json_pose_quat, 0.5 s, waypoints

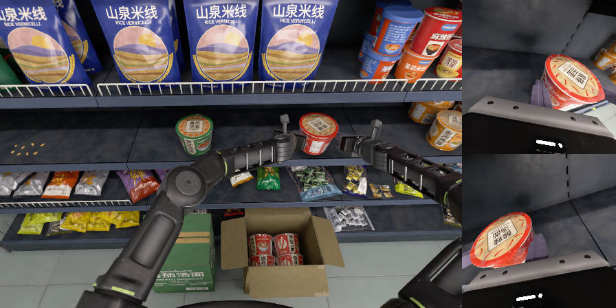R 743 -430 87, 87 14 -48, 9 -99 -12, 0. L 755 -276 86, 76 -44 -48, -44 -89 12, 0. Camera 53 -5 755, 67 -2 -74, -2 -100 0
{"right": {"position": [0.743, -0.430, 0.087], "rotation": [0.076, -0.859, -0.010, -0.506], "gripper": 0.000}, "left": {"position": [0.755, -0.276, 0.086], "rotation": [0.168, 0.843, -0.165, 0.483], "gripper": 0.000}}

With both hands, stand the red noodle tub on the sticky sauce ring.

{"right": {"position": [0.766, -0.320, 0.087], "rotation": [0.080, -0.860, -0.013, -0.505]}, "left": {"position": [0.767, -0.177, 0.086], "rotation": [0.141, 0.851, -0.117, 0.492]}}
